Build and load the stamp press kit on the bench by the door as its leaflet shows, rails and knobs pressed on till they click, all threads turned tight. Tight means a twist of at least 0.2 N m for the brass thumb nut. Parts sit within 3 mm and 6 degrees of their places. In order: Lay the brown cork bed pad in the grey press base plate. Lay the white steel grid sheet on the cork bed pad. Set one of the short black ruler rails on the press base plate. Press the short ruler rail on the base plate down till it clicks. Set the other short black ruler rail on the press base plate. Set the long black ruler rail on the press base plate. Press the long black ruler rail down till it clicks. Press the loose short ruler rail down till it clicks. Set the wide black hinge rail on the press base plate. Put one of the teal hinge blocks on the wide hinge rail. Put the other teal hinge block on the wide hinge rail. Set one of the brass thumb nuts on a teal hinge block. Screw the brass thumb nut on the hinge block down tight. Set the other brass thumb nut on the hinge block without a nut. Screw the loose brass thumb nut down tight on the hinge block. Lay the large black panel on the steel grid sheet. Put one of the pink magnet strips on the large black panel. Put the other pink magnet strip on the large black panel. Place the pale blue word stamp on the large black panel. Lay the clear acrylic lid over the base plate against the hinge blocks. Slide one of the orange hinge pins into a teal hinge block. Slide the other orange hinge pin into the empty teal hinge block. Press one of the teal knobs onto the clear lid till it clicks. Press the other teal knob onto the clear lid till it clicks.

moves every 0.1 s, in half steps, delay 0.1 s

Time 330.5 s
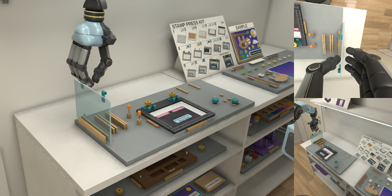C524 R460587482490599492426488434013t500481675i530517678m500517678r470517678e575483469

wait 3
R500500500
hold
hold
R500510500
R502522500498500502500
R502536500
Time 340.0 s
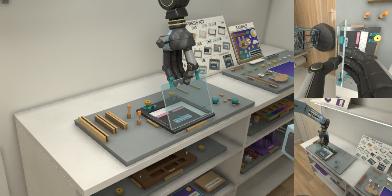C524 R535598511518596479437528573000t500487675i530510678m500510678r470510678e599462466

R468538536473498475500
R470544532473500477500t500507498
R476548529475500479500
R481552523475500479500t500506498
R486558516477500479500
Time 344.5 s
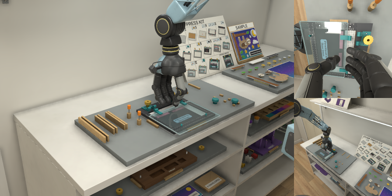C524 R528622520507599492435510576016t500479676i530519678m500519678r470519678e588473472

R553496441514500512500
R551500445514500512500
R541502458509500509500
R527502472507500505500
R513502488
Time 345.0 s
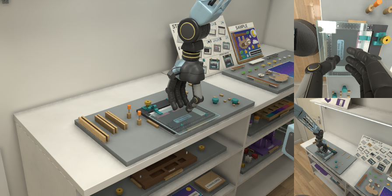C524 R540621506497600504435495575016t500479676i530519678m500519678r470519678e597461461

hold
hold
hold
hold
hold
R500500500t500495502i500505502m500505502r500505502
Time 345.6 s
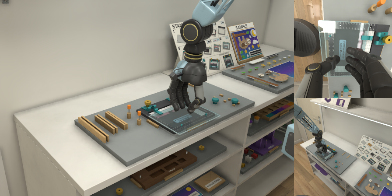C524 R541621505496600505435494575016t500479676i530519678m500519678r470519678e597460459

Rt500470506i500530505m500530505r500530505
Rt500436500i500558501m500558501r500559501
Rt500417486i500585485m500585485r500581488
Rt500427478i500574477m500574477r500565483
Rt500452478r500541484
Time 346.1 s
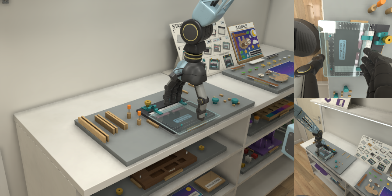C524 R541621505496600505435494575145t500417677i530586678m500586678r470584678e597460459

Rt500475484i500521487m500521487r500524486
Rt500488491i500507495m500507495r500514491
hold
Rt500496496
R500508500t500506505i500496502m500496502r500497501
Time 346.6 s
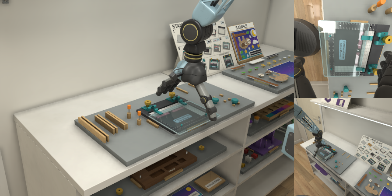C524 R541621505496600505435494575152t500381657i530618660m500618660r470618661e597460459

R500524500t500506506i500494503m500494503r500495503
R498532500498498500500t500505505r500495503
R498526500t500505505i500495503m500495503r500495503
R500516500t500508506i500495504m500495504
R502514500t500508506i500495504r500496502
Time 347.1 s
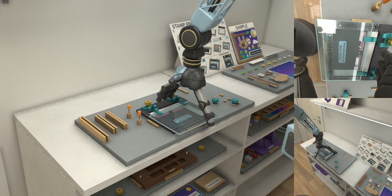C524 R540626506496600504434495575152t500386662i530612663m500612663r470613663e595462462

R502512500t500509506i500495504m500495504r500496503
Rt500507505i500494505m500493505r500494505
R500500500t500506504i500494504r500495504
Rt500506503i500494504m500494504r500494504
Rt500506504i500493504m500494504r500494504
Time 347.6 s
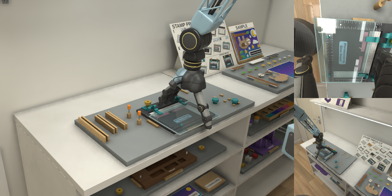C524 R540628505496600504434495575152t500397670i530604670m500603670r470606669e594464463

Rr500494504
Ri500495503m500495503
Rt500505503i500496503m500495503r500495503
Rt500506503i500496502m500495503r500495503
Rt500506503i500496503m500496503
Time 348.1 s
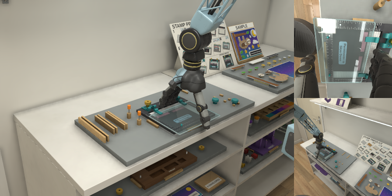C524 R540628506496600504434495575152t500403674i530596675m500596675r470598673e594464463

Ri500495503m500495503r500496503
Rt500503501m500494502r500496503
Rt500502500i500494502m500493501r500495503
Ri500494501r500493502
Ri500495500m500501500r500493501
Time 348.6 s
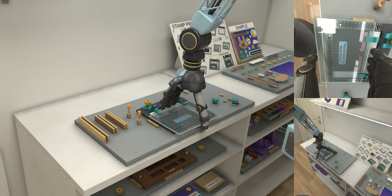C524 R540628505496600504434495575152t500409676i530591678m500589678r470593677e594464463

Rt500496498i500501499m500501500
Ri500502500
Rt500504502i500499501m500496501r500500501
Ri500497501
hold
hold
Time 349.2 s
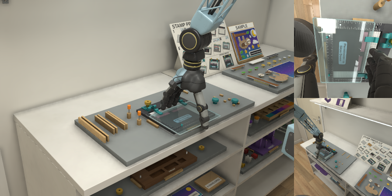C524 R540628505496600504434494575152t500409676i530587678m500587678r470588679e594464463

R499500504
R495500507r500499500
R493500511
R493500509
R495500507
hold
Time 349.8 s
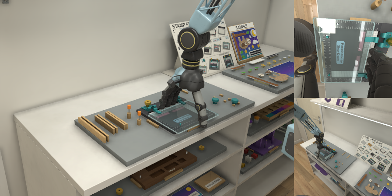C524 R539628507496600504434495575152t500409676i530587678m500587678r470587679e593464464

hold
Rt500503501
hold
Rm500498501
Ri500498501
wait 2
R500502502
R499502504
R497500506
R495500509
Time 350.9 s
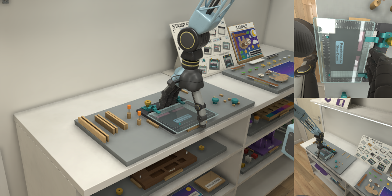C524 R539628508496600504434494575152t500409676i530587679m500587679r470587679e593464464

R493502507
R493502507
R493500507
R493500509
R493502509
